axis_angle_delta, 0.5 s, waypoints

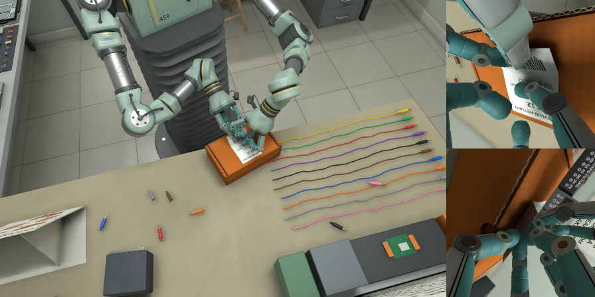R 477 -7 98, 86 -1 -51, 51 0 86, 0, tips 0 -9 144, 5 1 144, -4 1 145. L 524 -5 95, -5 -54 -84, -34 80 -49, 9, tips 0 0 147, 16 -10 108, -16 -9 108. Base. Camera 944 -271 944, -45 20 -87, 51 86 -7

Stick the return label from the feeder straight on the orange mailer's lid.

right position: 0.0 0.0 -0.1; rotation: -0.71 0.70 0.01 0.1; gripper: 4.0; thumb: 0.0 2.5 -1.8; index: -3.3 -1.8 -3.5; middle: 3.4 -1.8 -3.5
left position: -0.1 0.4 -1.3; gripper: 0.9; thumb: 0.0 0.0 0.0; index: 0.0 0.0 0.0; middle: 0.0 0.0 0.0
base: 0.0 0.0 0.0
